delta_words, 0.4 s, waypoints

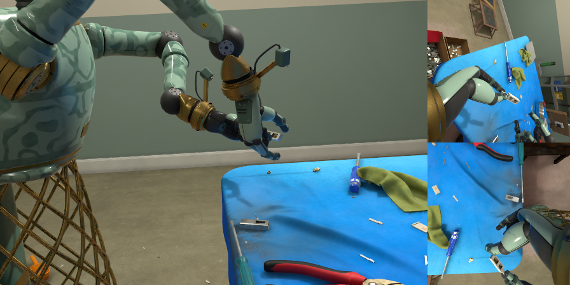R 103 261 789, 64 57 51, -35 81 -47, 24, tips 13 15 105, 13 65 106, 5 37 62. L 77 276 892, 64 -5 -77, -57 -71 -43, 0, tips 13 -34 104, 14 -46 106, 5 -37 56. Camera 381, -1 31 95, 100 5 0

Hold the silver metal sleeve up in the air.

R left 12 down 15 near 17 tipaway 4 ccw 6 tipright 14 close 6t500504500i500494500m500500501 L right 10 up 1 away 56 tipaway 2 cw 14 tipright 5 open 1t501494498i501505498m500500500
